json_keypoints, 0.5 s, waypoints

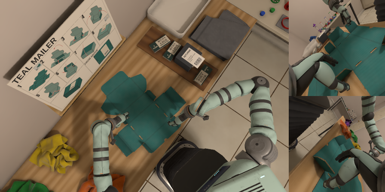R 401 -111 72, 24 0 -97, 3 100 1, 65, tips 13 0 104, 17 75 105, 3 79 105. L 583 118 71, -4 0 -100, -4 100 0, 64, tips 13 -2 104, 17 -79 107, 3 -79 105. Base. Camera 429 102 1197, 16 -15 -98, -66 -75 0
{"right": {"points": [372.4, -111.1, 188.1, 399.9, -153.3, 71.3, 402.2, -68.7, 72.0], "thumb": [13.0, -0.3, 104.3], "index": [17.4, 74.9, 105.1], "middle": [3.4, 78.9, 104.9]}, "left": {"points": [587.7, 117.7, 190.6, 581.1, 160.0, 70.8, 584.7, 75.6, 70.6], "thumb": [12.5, -2.1, 104.4], "index": [17.2, -79.4, 107.0], "middle": [3.4, -79.0, 105.0]}, "base": [0.0, 0.0, 0.000]}

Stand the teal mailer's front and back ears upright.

{"right": {"points": [372.6, -111.1, 176.1, 400.5, -143.7, 59.3, 402.3, -78.3, 59.8], "thumb": [13.0, 9.2, 104.3], "index": [17.4, 64.7, 105.1], "middle": [3.4, 69.3, 104.9]}, "left": {"points": [587.5, 117.1, 178.9, 581.2, 154.7, 59.1, 584.5, 79.7, 58.9], "thumb": [12.6, -11.6, 104.4], "index": [18.1, -87.4, 105.0], "middle": [3.4, -69.6, 105.0]}, "base": [0.0, 0.1, 0.000]}
